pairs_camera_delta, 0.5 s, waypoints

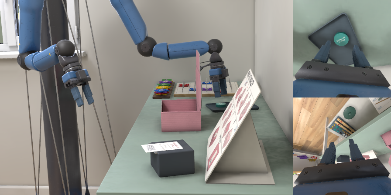R -234 17 1834, 37 92 -15, 70 -17 70, 40. L 352 -19 2279, 15 98 13, 53 -19 83, 62. Base. Camera 517, -4 -98 -20

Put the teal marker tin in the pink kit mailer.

L: position x=+1 y=+49 z=+5
